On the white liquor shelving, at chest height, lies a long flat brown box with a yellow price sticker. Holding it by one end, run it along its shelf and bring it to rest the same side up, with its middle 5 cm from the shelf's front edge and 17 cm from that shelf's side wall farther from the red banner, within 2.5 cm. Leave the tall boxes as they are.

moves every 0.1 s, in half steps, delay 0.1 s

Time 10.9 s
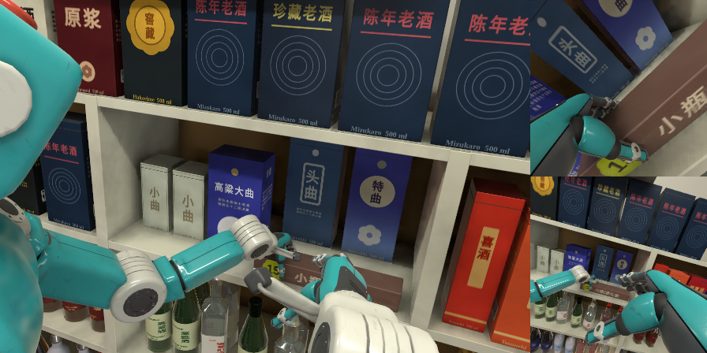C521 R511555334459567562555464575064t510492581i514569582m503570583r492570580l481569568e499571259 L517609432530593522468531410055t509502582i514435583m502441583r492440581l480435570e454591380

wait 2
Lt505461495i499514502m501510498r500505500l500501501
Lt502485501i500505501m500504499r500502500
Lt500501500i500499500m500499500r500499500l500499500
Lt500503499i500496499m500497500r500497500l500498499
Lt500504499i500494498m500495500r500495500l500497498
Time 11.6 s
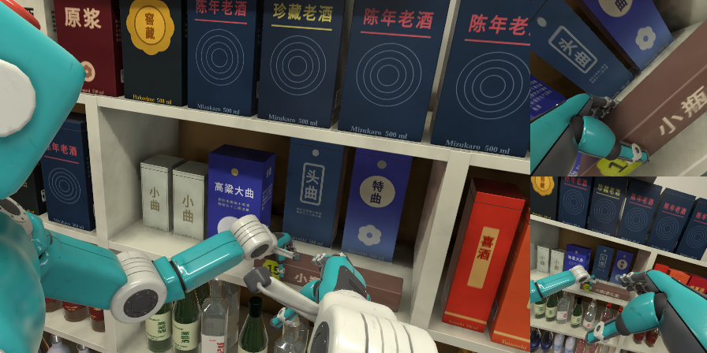C521 R511555334459567562555464575064t510492581i514569582m503570583r492570580l481569568e499571259 L517609432530593522468531410058t509505582i514434583m502439583r492439581l481435569e454591380

Lt500505498i500492497m500488499r500490499l500496498
L496498499t501503499i500496498m500491499l500496498
Li499500500
L496496499t501502499i500500499m500498498r500497499l500498498
L497484498r500498499
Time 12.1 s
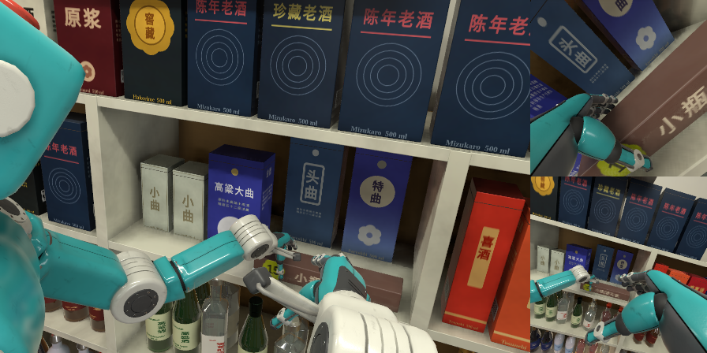C521 R511555334459567562555464575064t510492581i514569582m503570583r492570580l481569568e499571259 L517609432530593522469531410063t510509581i514428581m502428582r492429580l481430567e454591380

L497468498m500499499e506486509
L496442485i500499499l500499499e505484513
L492422470
L480432445l500499499
L466454423l500499499e488522489
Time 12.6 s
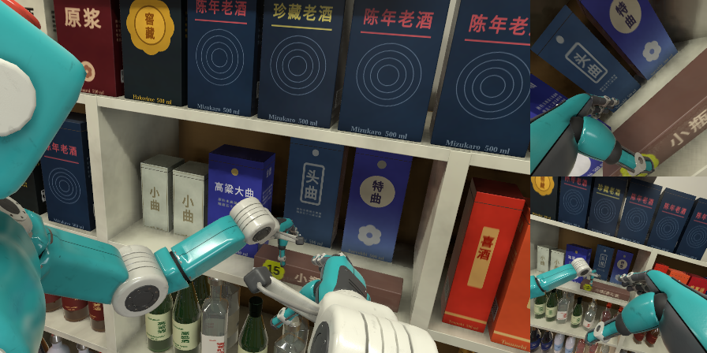C521 R511555334459567562555464575064t510492581i514569582m503570583r492570580l481569568e499571259 L517596428530593522469531410063t510511580i514430582m502427581r492427579l482431567e454591381

L459470411e481528489
L457478410l500499499e485526483
L461484422e489516488
L471488439l499499499e492508494
L482494466e498502499
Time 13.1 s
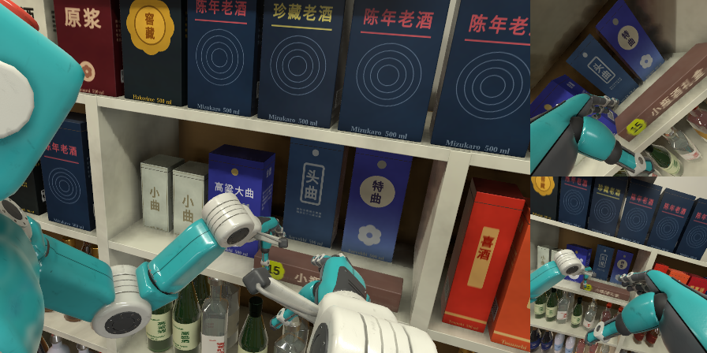C521 R511555334459567562555464575064t510492581i514569582m503570583r492570580l481569568e499571259 L507589406530593522469531410063t510511580i514430582m502427581r492427579l483432568e449597378

L491498489
hold
Li500498499
hold
hold
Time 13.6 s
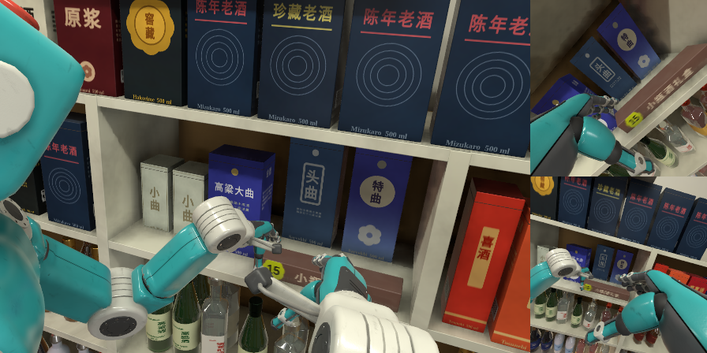C521 R511555334459567562555464575064t510492581i514569582m503570583r492570580l481569568e499571259 L506589403530593522469531410063t510511580i514430582m502427581r492427579l482432568e449597378

L494500501l500499499
L493500503
hold
Ll499497498
hold
hold
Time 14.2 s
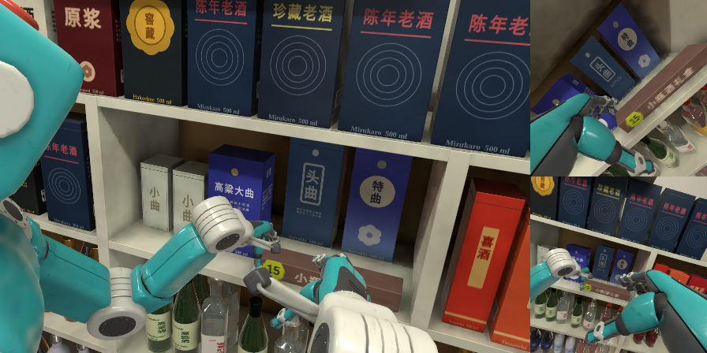C521 R511555334459567562555464575064t510492581i514569582m503570583r492570580l481569568e499571259 L506589403530593522469531410063t510511580i514430582m502427581r492427579l482432568e449597378

Ll499497498
hold
Li500498499
hold
Ll500497498
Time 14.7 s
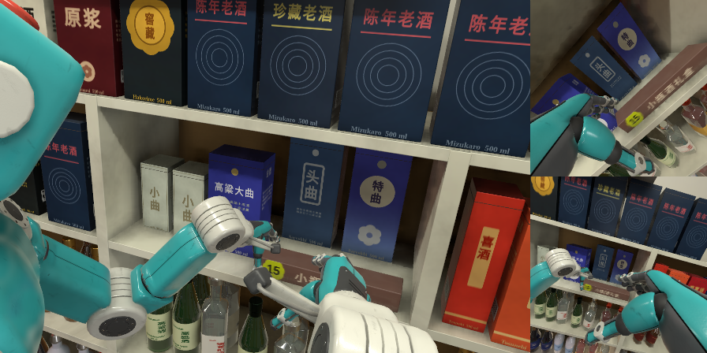C521 R511555334459567562555464575064t510492581i514569582m503570583r492570580l481569568e499571259 L506589403530593522469531410063t510511580i514430582m502427581r492427579l482431567e449597378

hold
Ll499497498
hold
hold
hold
hold
hold
Ll500499499
Ll500499499
Li500498499
hold
hold
hold
hold
hold
hold
hold
hold
hold
hold
Li500498499
hold
hold
hold
hold
hold
hold
hold
hold
hold
hold
hold
hold
hold
hold
Li500499499
hold
hold
hold
hold
hold
hold
hold
hold
hold
hold
hold
Li500498499
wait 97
done
